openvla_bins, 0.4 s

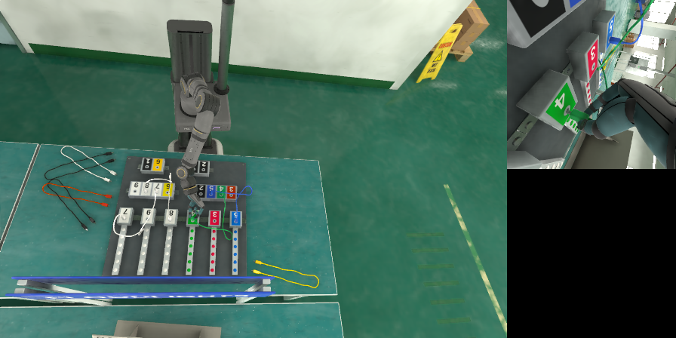R -279 221 1318, -39 91 15, 92 39 2, 3, tips 13 28 104, 13 48 105, 5 38 52. Base. Camera 1366, 15 -46 -88

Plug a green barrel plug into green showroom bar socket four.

128 128 129 122 147 167 0 129 133 126 129 124 126 128 128 128 128 128 128
